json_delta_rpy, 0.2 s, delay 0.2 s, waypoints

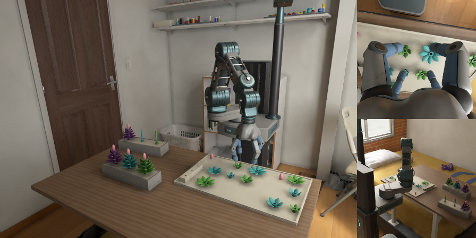R 421 180 86, 0 -1 -100, 59 80 -1, 92, tips 0 -56 158, 55 0 158, 0 55 158, -55 0 158. Base. Camera 1450 539 601, -78 -55 -30, -57 82 -4

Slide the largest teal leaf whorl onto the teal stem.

{"arm": {"position": {"x": -4.3, "y": 48.0, "z": -31.4}, "rotation": {"roll": 0.4, "pitch": -0.1, "yaw": 0.0}, "thumb": {"thumb_x": 0.0, "thumb_y": 0.1, "thumb_z": 0.0}, "index": {"index_x": 0.4, "index_y": 0.0, "index_z": 0.0}, "middle": {"middle_x": 0.0, "middle_y": 0.4, "middle_z": 0.0}, "ring": {"ring_x": -0.4, "ring_y": 0.0, "ring_z": 0.0}}, "base": {"forward": 0.1, "left": 0.0, "turn_left": -0.1}}
